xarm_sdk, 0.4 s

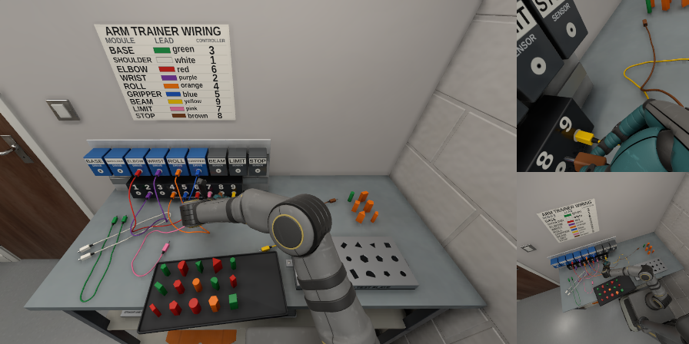R 553 294 116, 81 34 -47, 15 -91 -40, 3, tips 14 28 105, 13 49 106, 5 38 54. Base. Camera 25 159 667, 77 -1 -63, -1 -100 0
arm.set_servo_cartesian([553.1, 293.7, 115.8, -140.0, -51.9, -24.0])
arm.set_gripper_position(30)
arm.move_thumb(13.8, 28.2, 104.8)
arm.move_index(13.1, 49.4, 105.9)
arm.move_middle(5.4, 37.8, 53.9)
base.move(0.0, 0.0, 0.0)

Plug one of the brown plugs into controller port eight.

arm.set_servo_cartesian([584.9, 307.3, 59.0, -145.7, -47.8, -28.6])
arm.set_gripper_position(0)
arm.move_thumb(14.1, 35.3, 102.9)
arm.move_index(14.2, 41.5, 103.5)
arm.move_middle(5.4, 37.8, 54.1)
base.move(0.1, -0.1, 0.0)
